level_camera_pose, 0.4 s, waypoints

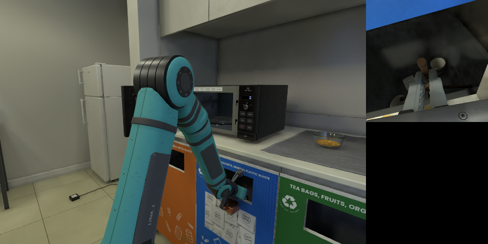R 305 511 899, 70 45 56, 62 0 -78, 9. Base. Camera 1187, 0 17 98, 100 1 0
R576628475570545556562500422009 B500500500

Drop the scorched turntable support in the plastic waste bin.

R578629474569547555562500422000
